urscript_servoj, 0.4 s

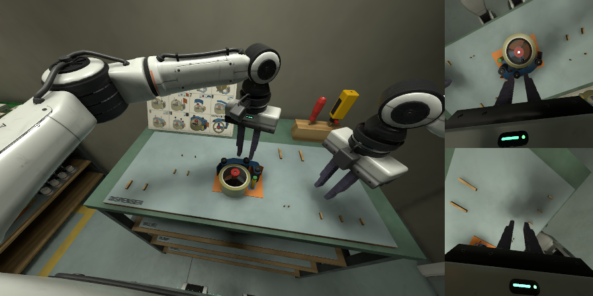R joints 94 59 -89 118 94 -93 125, 394 -246 92, -1 0 -100, -91 -42 0, 27. L joints 97 6 -90 76 96 -93 -125, 478 -21 117, 0 0 -100, 27 96 0, 27. Torso joints 345. Base. Head 8 45. Camera 150 10 466, 70 9 -71, 13 -99 0
servoj([1.6454, 1.0211, -1.5521, 2.0654, 1.6487, -1.6276, 2.1871]) # right
rq_move(202) # right
servoj([1.6936, 0.1090, -1.5622, 1.3326, 1.6826, -1.6169, -2.1899]) # left
rq_move(202) # left
set_torso([0.345])
set_base([0.000, 0.000, 0.0000])
set_head([0.1311, 0.7926])

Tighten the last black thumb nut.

servoj([1.6476, 1.0213, -1.5506, 2.0651, 1.6512, -1.6299, 2.1868]) # right
servoj([1.7575, 0.3028, -1.5476, 1.4687, 1.7429, -1.6629, -1.8301]) # left
rq_move(162) # left
set_torso([0.344])
set_base([0.000, 0.000, -0.0002])
